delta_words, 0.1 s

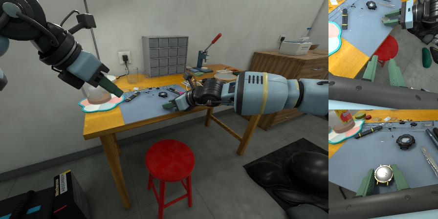R 19 289 518, -68 50 54, 63 0 78, 38. L -135 142 329, 40 78 49, 75 3 -66, 26. Camera 1046, 0 52 85, 100 0 0

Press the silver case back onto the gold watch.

R up 3 tipaway 0 close 38 L down 1 away 1 tipaway 0
